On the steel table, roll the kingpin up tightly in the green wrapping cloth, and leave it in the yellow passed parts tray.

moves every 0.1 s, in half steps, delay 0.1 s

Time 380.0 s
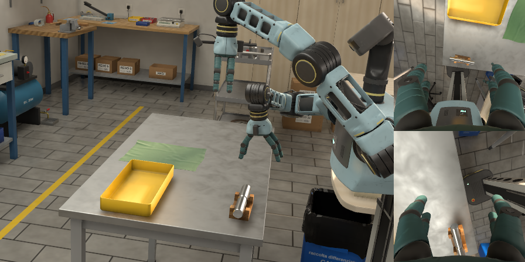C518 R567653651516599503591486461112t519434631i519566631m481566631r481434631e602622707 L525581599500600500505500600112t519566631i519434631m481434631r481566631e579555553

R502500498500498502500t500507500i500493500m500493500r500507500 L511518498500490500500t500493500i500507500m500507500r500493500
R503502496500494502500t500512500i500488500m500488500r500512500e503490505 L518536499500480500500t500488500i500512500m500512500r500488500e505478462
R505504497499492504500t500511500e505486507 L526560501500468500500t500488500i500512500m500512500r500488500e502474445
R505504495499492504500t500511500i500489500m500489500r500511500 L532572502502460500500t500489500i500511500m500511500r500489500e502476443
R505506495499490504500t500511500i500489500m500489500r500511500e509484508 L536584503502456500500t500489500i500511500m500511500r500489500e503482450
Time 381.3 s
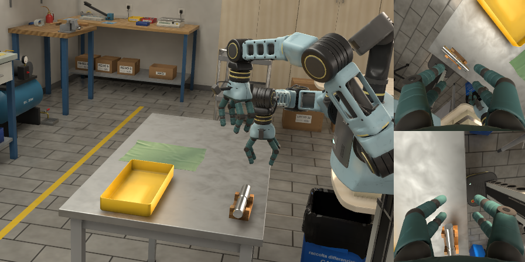C518 R569657650508600502597492476045t519470632i519532632m481532632r481468632e606617709 L538614601500600500446500584050t519533631i519467632m481467632r481533632e581548538

R501510494497484506500t500509498i500488497m500488497r500512497 L536588505500452500500t500499499i500502499m500502499r500498499
R503510496497486506500t500501500i500497500m500497500r500503500 L538588505500452500500t500491498i500514497m500514497r500486497
R503510496499486508500t500510498i500485496m500485496r500515496 L536588505500452500500t500503500i500497500m500497500r500503500e498508522
R505510495499488506500t500497501i500503501m500503501r500497501 L536590503500452500500e492514521
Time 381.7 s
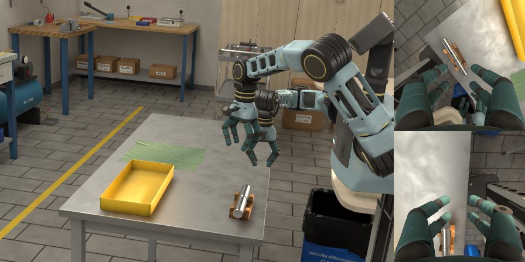C518 R569659649505600502599495485030t519477630i519523630m481523630r481477630e608616710 L543629602500600500426500567038t519528630i519473630m481473630r481527630e581549540

R507508495499488506500t500497501 L536588503500452500500e489516524
R507506495497490506500 L536588503500452500500e483520523
R509504496497492504500 L536584505502452500500e478524520
R509504498497494504500 L532574504502460500500e477526514
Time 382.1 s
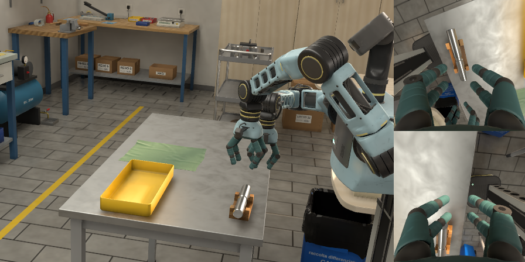C518 R569661649502600501600499491033t519475631i519524631m481524631r481476631e610616711 L548643603500600499410500545043t519530631i519470631m481470631r481530631e580551544

R507504497500494502500 L526558503502468500500e483522515
L516536501500480500500
hold
hold
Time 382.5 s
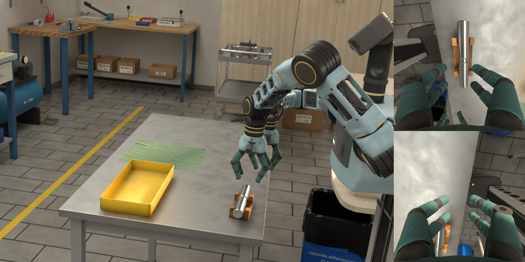C518 R570661648500600500600500495035t519474631i519526631m481526631r481474631e611615711 L552654604500600500403500526044t519530631i519470631m481470631r481530631e577554547

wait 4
L503498496
hold
hold
L503498496
hold
hold
L495522495e482516499
